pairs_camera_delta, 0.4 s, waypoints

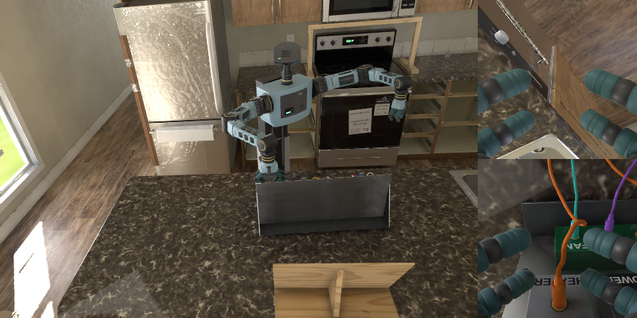R 144 122 1600, 9 87 49, 100 -7 -6, 35, tips 19 -25 110, 19 25 110, -19 26 110, -19 -25 110. L 877 -215 1912, 8 84 54, 62 -46 63, 35, tips 19 26 110, 19 -26 110, -19 -25 110, -19 26 111. Base. Camera 1146, -8 -84 -54

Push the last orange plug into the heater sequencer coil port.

R: position x=+0 y=-8 z=-1 rotation rx=-0.1 ry=+0.0 rz=+0.0 grip=+1 thumb thumb_x=+0 thumb_y=-1 thumb_z=+0 index index_x=+0 index_y=+1 index_z=+0 middle middle_x=+0 middle_y=+0 middle_z=+0 ring ring_x=+0 ring_y=-1 ring_z=+0 | L: position x=+0 y=+0 z=+0 rotation rx=+0.0 ry=+0.0 rz=+0.0 grip=-1 thumb thumb_x=+0 thumb_y=+0 thumb_z=+1 index index_x=+0 index_y=+1 index_z=+0 middle middle_x=+0 middle_y=-1 middle_z=+0 ring ring_x=+0 ring_y=+0 ring_z=+0 | base forward=+0 left=+0 turn_left=+0.0
